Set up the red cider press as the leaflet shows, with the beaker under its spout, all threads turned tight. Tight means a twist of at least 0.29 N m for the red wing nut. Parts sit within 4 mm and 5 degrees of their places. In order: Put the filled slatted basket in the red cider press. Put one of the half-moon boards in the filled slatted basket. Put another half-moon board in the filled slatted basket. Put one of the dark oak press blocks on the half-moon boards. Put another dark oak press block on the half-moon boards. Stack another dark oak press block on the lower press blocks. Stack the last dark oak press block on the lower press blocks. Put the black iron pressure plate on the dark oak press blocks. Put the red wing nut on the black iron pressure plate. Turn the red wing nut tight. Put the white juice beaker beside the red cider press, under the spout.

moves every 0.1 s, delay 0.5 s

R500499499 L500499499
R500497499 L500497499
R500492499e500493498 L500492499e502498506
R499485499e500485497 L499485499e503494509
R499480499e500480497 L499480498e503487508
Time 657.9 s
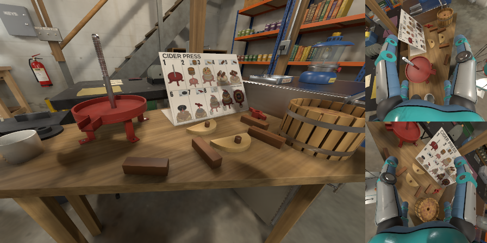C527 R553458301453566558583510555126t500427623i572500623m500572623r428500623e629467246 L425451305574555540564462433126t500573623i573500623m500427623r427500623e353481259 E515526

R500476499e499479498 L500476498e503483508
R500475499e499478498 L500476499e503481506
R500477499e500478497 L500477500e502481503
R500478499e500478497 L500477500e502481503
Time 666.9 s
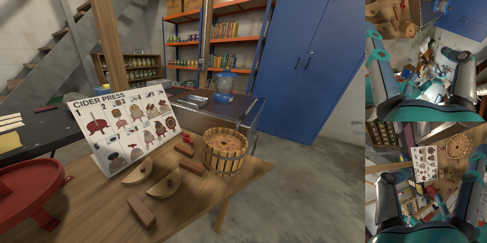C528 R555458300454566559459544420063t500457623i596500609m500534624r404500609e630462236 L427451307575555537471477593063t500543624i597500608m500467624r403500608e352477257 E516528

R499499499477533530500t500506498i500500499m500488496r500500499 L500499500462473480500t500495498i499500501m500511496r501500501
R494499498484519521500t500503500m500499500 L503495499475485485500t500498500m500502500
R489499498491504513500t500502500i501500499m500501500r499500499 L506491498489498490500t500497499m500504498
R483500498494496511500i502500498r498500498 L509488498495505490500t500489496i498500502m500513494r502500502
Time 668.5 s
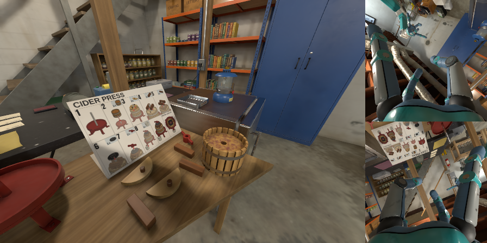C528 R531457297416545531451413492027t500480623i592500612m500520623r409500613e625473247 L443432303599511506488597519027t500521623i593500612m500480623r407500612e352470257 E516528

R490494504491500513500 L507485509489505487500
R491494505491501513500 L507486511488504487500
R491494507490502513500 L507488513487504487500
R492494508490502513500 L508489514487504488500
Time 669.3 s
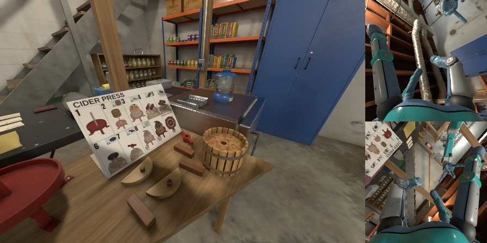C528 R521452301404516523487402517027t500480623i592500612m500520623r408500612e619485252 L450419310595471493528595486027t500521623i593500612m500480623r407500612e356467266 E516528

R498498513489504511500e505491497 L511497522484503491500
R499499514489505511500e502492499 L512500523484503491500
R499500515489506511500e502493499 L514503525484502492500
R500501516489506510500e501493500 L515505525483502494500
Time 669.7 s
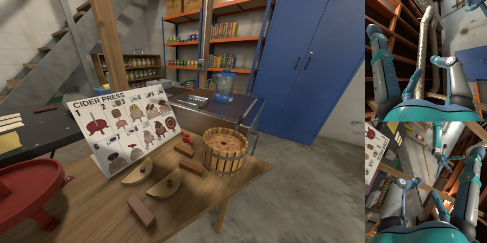C528 R518451306403500526509407535027t500480623i592500612m500520623r408500612e619484252 L454415319587451496544581461027t500521623i593500612m500480623r407500612e360472276 E516528

R500504516489505510500e501496500 L516507525482502494500
R501504516489506509500e498497502 L518510526482501495500
R502506518488507509500e498498502 L520513526482501496500
R503508518488507509500 L522516524482501497500
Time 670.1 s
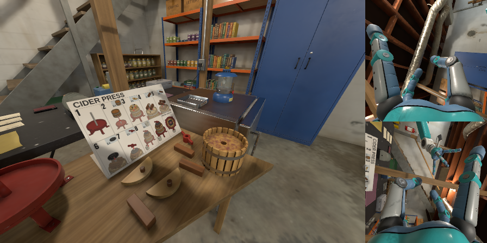C528 R518451313407489535528417548027t500480623i592500612m500520623r408500612e620480252 L460416331581441506550563441027t500521623i593500612m500480623r407500612e367479286 E516528

R504510518488507509500 L524519524482501498500
R505511518488508508500 L525521524482501498500
R505513517488508507500 L526524522482500499500
R505515517488508507500 L528527520482500501500
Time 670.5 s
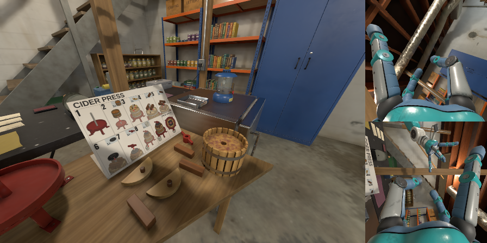C528 R519454322413483546544432559027t500480623i592500612m500520623r408500612e619479252 L469422343577439521552540425027t500521623i593500612m500480623r407500612e375487294 E516528

R505517517488509507500 L529530519482500502500
R507519517487509506500e498504502 L529532517482499503500
R508520517487509505500e496508503 L529534514483499504500
R508522516488509505500e496509503 L530537511483499505500
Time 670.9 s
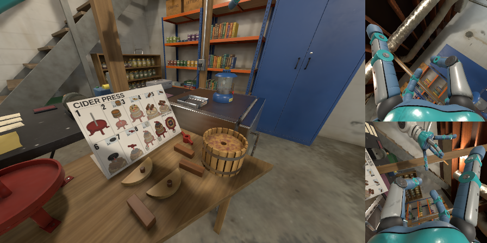C528 R521459329420483558557447563027t500480623i592500612m500520623r408500612e619478253 L479431353576444534552519417027t500521623i593500612m500480623r407500612e386496300 E516528

R508522514488509505500e495511503 L530539509483499506500
R508523513488510504500e495515502 L529541507484499507500
R509524512488510504500e496515501 L527542505485499508500
R510528510487510504500e495519501 L526544502485498509500e518510500
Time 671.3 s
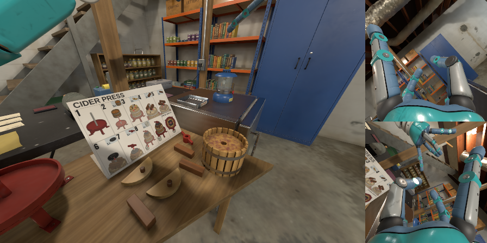C528 R525469339432489572571468562027t500480623i592500612m500520623r408500612e617480255 L494448362578462549552496415027t500521623i593500612m500480623r407500612e398504303 E516528

R511529510487510503500e494521500 L525544500485498510500
R510528508487510502500e492523500 L523544497486498511500
R510529506487510502500e492524499 L520546495487498511500
R511530504488510501500 L517547494488497512500
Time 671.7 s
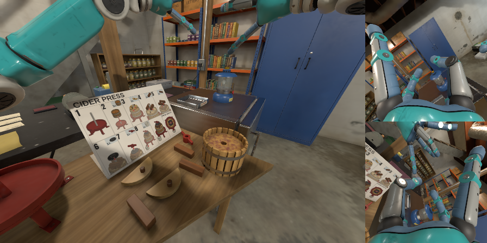C528 R528479344442498581580482557027t500480623i592500612m500520623r408500612e615485256 L506465366580481557554483418027t500521623i593500612m500480623r407500612e409511304 E516528

R512531504488511501500 L515547493488497513500
R512532502487511500500 L512547491489497514500
R512533500487510500500 L509547490490497515500
R512532498487510500500e497505500 L506545489491497515500e509504498
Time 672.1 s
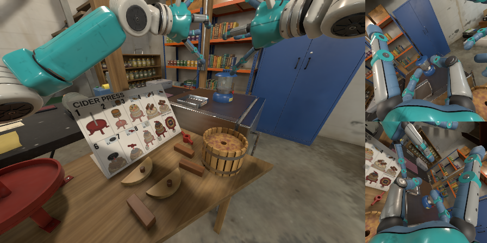C528 R534495349457515589590497544027t500480623i592500612m500520623r408500612e612495255 L517489365579510561561474425027t500521623i593500612m500480623r407500612e416515304 E516528

R513532496488510499500 L503542488492496515500e507502498
R513531494488511498500e494514498 L499541489493496515500e507503498
R512530493488510498500e492518497 L496538490494497514500e506504498
R507518495492506499500 L497522493496498509500
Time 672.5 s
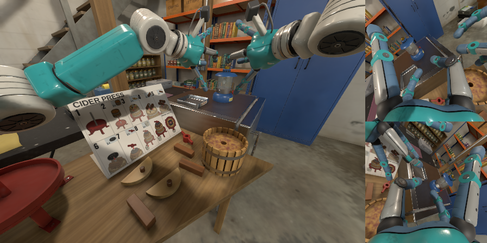C528 R539508350469531590595504531027t500480623i592500612m500520623r408500612e610500255 L522508362572533560568476431027t500521623i593500612m500480623r407500612e423519302 E516528

L499505497
L500499499500500501500
hold
hold
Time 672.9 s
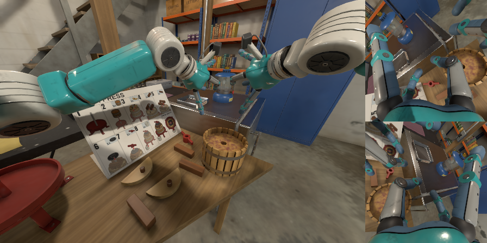C528 R546524347485549586599506514027t500480623i592500612m500520623r408500612e608505254 L522529357558556559577486437027t500521623i593500612m500480623r407500612e426520301 E516528

hold
L499497499
R499497498 L499496498
hold
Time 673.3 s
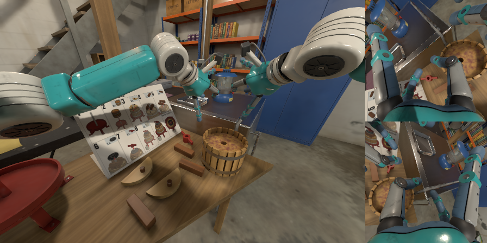C528 R546525347486550585599507513027t500480623i592500612m500520623r408500612e607506254 L522530357557557559577487438027t500521623i593500612m500480623r407500612e426520301 E516528

hold
hold
R506512495495504499500 L496513496498498506500
R512526490489509497500 L493527492497497512500
R514531488488510497500 L493527492497497512500
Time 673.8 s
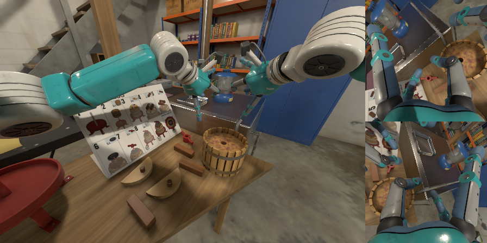C528 R546524347486550585599507513027t500480623i592500612m500520623r408500612e607506254 L522530357557557559577487438027t500521623i593500612m500480623r407500612e426520301 E516528

R513528488489509497500e498504499 L493521493497498510500
R511523489490508497500 L495515494498499507500
R509517491492506498500 L497509496499499504500
R506512493494504499500
R504507496497503499500 L500500499500500501500
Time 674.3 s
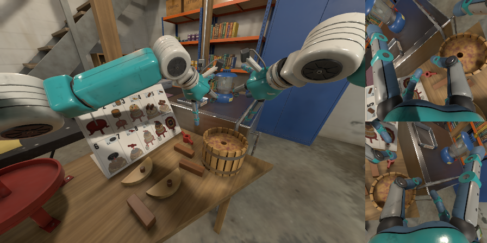C528 R550534344496560580600504502027t500480623i592500612m500520623r408500612e606508254 L519539354547566558580495441027t500521623i593500612m500480623r407500612e428521300 E516528

R501503498
hold
R500498499499500500500
hold
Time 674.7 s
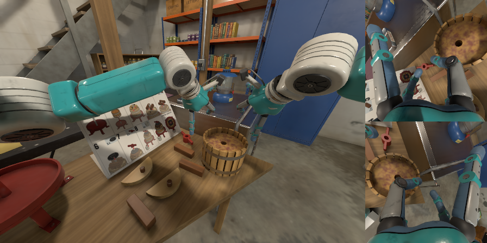C528 R555543340505570571600501492027t500480623i592500612m500520623r408500612e606509253 L518544353541571558581500442027t500521623i593500612m500480623r407500612e429522300 E516528

hold
hold
hold
R503508498 L504507499
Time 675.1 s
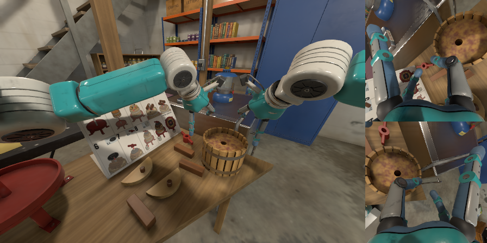C528 R555544339506571571600500491027t500480623i592500612m500520623r408500612e605510253 L518544353541571558581500442027t500521623i593500612m500480623r407500612e429522300 E516528

R506519497501500499500 L508516500500499500500e507503497
R508530497 L510526500e509506495
R508536497e495525485 L509532500e509510492
R505537498 L505535500e506512490
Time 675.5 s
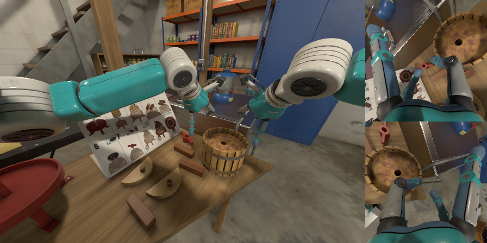C528 R555544339506571570600500491027t500480623i592500612m500520623r408500612e605510253 L518544353541571558581500442027t500521623i593500612m500480623r407500612e429522300 E516528

R501534498 L502532499e504511490
R500530499 L499528499e502509491
R500527499 L499524499e502507493
R499519500e492512495 L500518499
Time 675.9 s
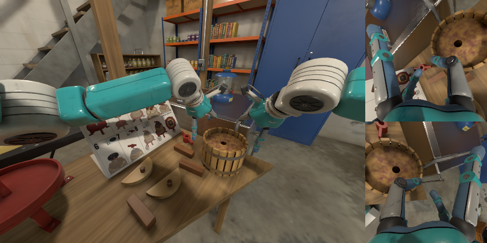C528 R558557338507571570600500491027t500480623i592500612m500520623r408500612e604517249 L522556353540571558582500443027t500521623i593500612m500480623r407500612e432525298 E516528

R500512499e492511494 L500511499
R500505499 L500504500
hold
L500499499
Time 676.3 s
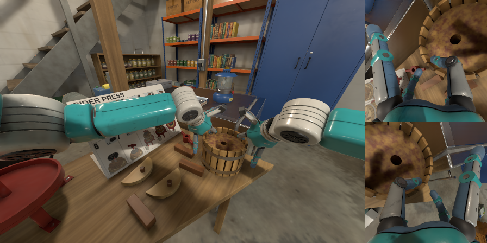C528 R559571338507570571600500491027t500480623i592500612m500520623r408500612e601523246 L522569353540571558582500443027t500521623i593500612m500480623r407500612e434529294 E516528

hold
hold
hold
hold
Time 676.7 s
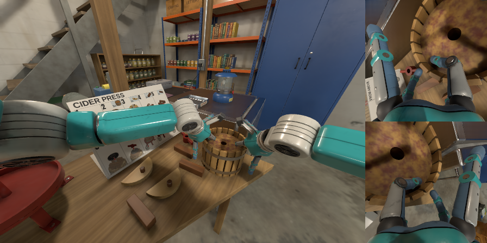C528 R559575338507570571600500491027t500480623i592500612m500520623r408500612e599526244 L522573353540571558582500443027t500521623i593500612m500480623r407500612e435530293 E516528

hold
hold
Rt500505500m500495500 Lt500495500m500505500
hold
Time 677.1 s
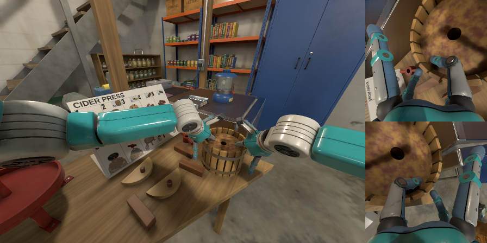C528 R559575338507570571600500491027t500480623i592500612m500520623r408500612e599526244 L522573353540571558582500443027t500521623i593500612m500480623r407500612e435530293 E516528

Rt500505500m500495500 Lt500495500m500505500
Rt500505500m500494500 Lt500495500m500505500
Rt500505500m500495500 Lt500495500m500505500
Rt500505500m500494500 Lt500495500m500505500
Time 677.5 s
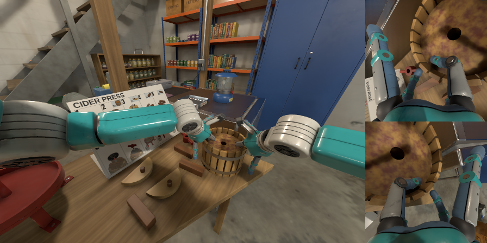C528 R559575338507570571600500491026t500481623i592500612m500520623r408500612e599526244 L523573353540571558582500443026t500520623i593500612m500480623r407500612e435530293 E516528

Rt500505500m500494500 Lt500495500m500505500
R501500499t500502500m500494500 Lt500495500m500506500
Rt500500499m500494499 Lt500495500m500501500
R501500500t500506497m500493496 Lt500498499m500503498
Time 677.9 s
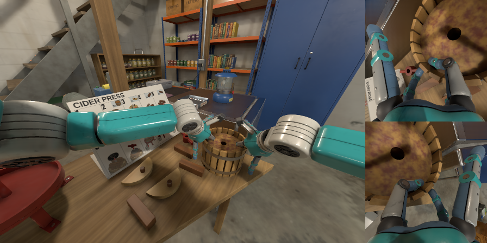C528 R559575338507570571600500491014t500486623i592500612m500514624r408500612e599526244 L523573353540571558582500443015t500514623i593500612m500486623r407500612e435530293 E516528

Rt500516491i502500499m500481487r498500498 Lt500491494i502500498m500516490r498500498
Rt500524484i499500501m500472476r501500501 Lt500483488i499500500m500528480r501500500
Rt500525482i496500503m500469473r503500502 Lt500477483i497500502m500534472r503500502
Rt500524483i494500504r504500503 Lt500478483i496500503m500532473r504500503
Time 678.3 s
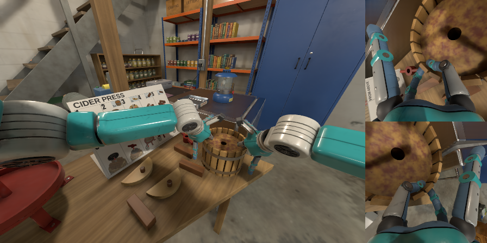C528 R559575338506570571600500491006t500489624i592500612m500508624r408500612e599526244 L522573353540571558582500443005t500508624i593500612m500489625r407500612e435530293 E516528

Rt500523483i494500504m500470474r504500503 Li497500502r503500502
Ri494500504r506500504 Lm500531474
Ri494500504r504500503 Li499500500r501500500
hold
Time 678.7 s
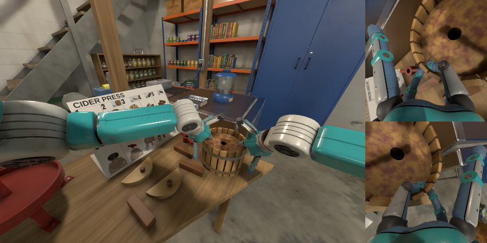C528 R559575339506570571600500491002t500491623i592500612m500506622r410500614e599526244 L522573353540571558582500443002t500507623i589500614m500492623r411500614e435529293 E516528

Ri495500503r501500501
Rr500500499
hold
Rr499500500
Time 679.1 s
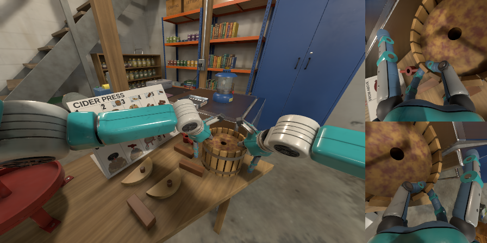C528 R559575339507570571600500491002t500491623i585500617m500506622r415500617e599526244 L522573353540571558582500443002t500507622i583500618m500492623r417500618e435529293 E516528

Rr505500503
hold
Ri499500500r504500502
hold
